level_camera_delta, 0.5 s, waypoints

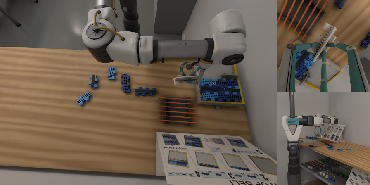R 243 568 286, 0 100 -1, -8 1 100, 24, tips 0 -23 199, 14 8 199, -13 8 199. Base. Camera 682, 0 94 34, 100 0 0

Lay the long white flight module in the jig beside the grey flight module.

R634504539499512499485t500511497i485491494m514491495
